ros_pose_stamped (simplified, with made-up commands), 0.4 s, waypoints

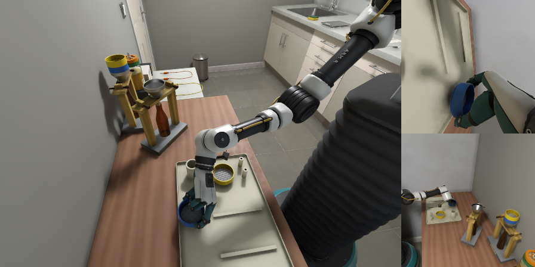R 646 -204 56, 65 -5 -75, 7 100 0, 79, tips 15 0 125, 23 95 127, 6 92 125, -10 41 57, -22 41 52. Base. Camera 740 25 619, -37 -63 -69, -85 53 -3
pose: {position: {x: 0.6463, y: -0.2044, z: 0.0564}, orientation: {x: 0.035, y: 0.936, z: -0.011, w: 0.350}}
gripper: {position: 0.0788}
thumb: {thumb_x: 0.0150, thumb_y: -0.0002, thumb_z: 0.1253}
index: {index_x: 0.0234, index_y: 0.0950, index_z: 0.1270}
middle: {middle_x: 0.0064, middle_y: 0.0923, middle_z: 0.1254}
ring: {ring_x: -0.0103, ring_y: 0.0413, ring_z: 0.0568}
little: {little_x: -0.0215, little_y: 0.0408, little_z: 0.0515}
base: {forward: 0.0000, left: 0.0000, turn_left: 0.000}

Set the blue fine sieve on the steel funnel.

pose: {position: {x: 0.6422, y: -0.2733, z: 0.1245}, orientation: {x: 0.080, y: 0.934, z: -0.024, w: 0.346}}
gripper: {position: 0.0644}
thumb: {thumb_x: 0.0149, thumb_y: 0.0121, thumb_z: 0.1262}
index: {index_x: 0.0234, index_y: 0.0948, index_z: 0.1270}
middle: {middle_x: 0.0064, middle_y: 0.0804, middle_z: 0.1244}
ring: {ring_x: -0.0105, ring_y: 0.0415, ring_z: 0.0566}
little: {little_x: -0.0211, little_y: 0.0408, little_z: 0.0514}
base: {forward: -0.0002, left: -0.0001, turn_left: 0.000}
